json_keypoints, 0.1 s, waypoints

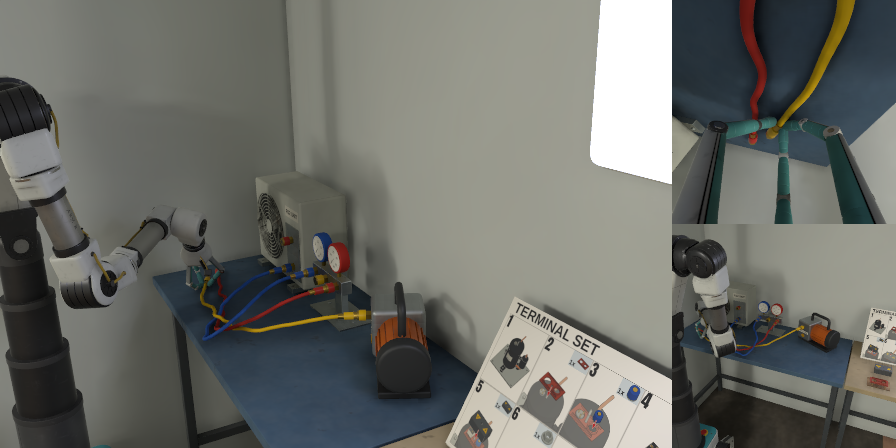R 481 164 13, 24 54 -81, -87 49 7, 6, tips 0 -19 199, 4 2 200, -4 1 200. Base. Camera -146 -1714 815, 47 82 -31, 86 -51 -4
{"arm": {"points": [452.9, 99.9, 110.0, 492.5, 158.2, 12.0, 469.9, 170.8, 13.8], "thumb": [0.0, -19.4, 199.0], "index": [3.8, 1.6, 199.8], "middle": [-4.4, 1.4, 200.1]}, "base": [0.0, 0.0, 0.000]}

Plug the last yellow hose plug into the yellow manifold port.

{"arm": {"points": [453.1, 99.9, 109.8, 504.4, 151.7, 10.9, 458.5, 177.3, 14.5], "thumb": [0.0, 4.0, 190.7], "index": [-27.4, -15.7, 182.6], "middle": [27.9, -15.9, 181.9]}, "base": [0.6, -0.4, 0.000]}
